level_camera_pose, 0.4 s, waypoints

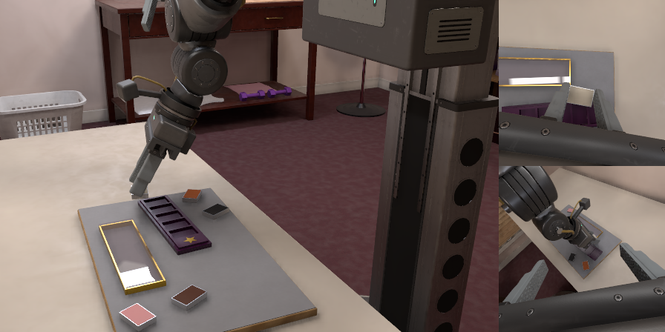R -120 122 986, -11 63 -77, -98 5 19, 110. L -175 351 815, -48 87 -11, -21 1 98, 37. Camera 427, 0 37 93, 100 -1 0
R470530497489563423402505519110 L456588454452587489479501598037

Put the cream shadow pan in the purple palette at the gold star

L465587446456587519541500591026
